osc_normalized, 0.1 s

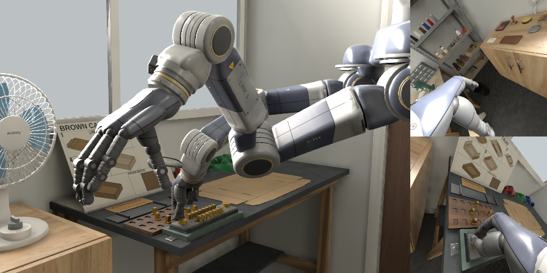R 553 -41 49, 1 -1 -100, 43 -90 1, 0, tips 26 47 120, 23 54 126, 7 58 126, -10 43 56, -22 42 51. L 523 457 263, 0 0 -100, -77 -64 0, 96, tips 15 12 123, 21 -106 124, 4 -106 125, -13 -107 122, -28 -104 102. Base. Camera 337 976 406, 15 -98 -13, -99 -15 1

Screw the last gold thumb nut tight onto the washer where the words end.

[0.001, -0.004, 0.004, 0.000, 0.000, 0.000, 0.99, -0.011, -0.052, 0.024, 0.012, 0.045, 0.016, 0.001, 0.035, 0.014, 0.001, -0.008, 0.015, 0.000, 0.000, 0.000, 0.000, 0.000, 0.000, 0.000, 0.000, 0.000, -1.00, 0.000, 0.000, 0.000, 0.000, 0.000, 0.000, 0.000, 0.000, 0.000, 0.000, 0.000, 0.000, 0.000, 0.000, 0.000, 0.000, 0.000, 0.000]
